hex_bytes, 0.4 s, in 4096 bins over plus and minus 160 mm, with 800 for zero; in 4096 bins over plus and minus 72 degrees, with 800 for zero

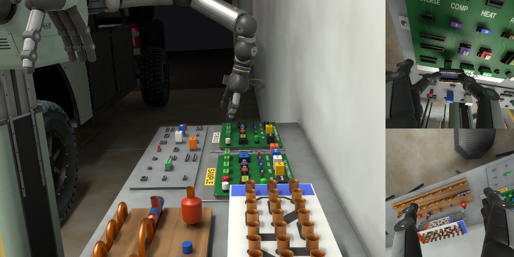R -252 74 789, 0 100 0, 37 0 93, 126, tips 0 -75 145, 23 74 147, 0 74 147, -23 74 147. L 114 370 1491, -26 97 2, 1 2 -100, 32, tips 0 26 145, 23 -77 145, 0 -24 146, -23 -89 140. Base. Camera 448, -2 27 96, 100 6 0

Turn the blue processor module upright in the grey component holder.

8017FB8018008008000008008008008008008008008008008008008005BCCC88777EB87B6AFDBC800800800800800800800800800800800800800800800
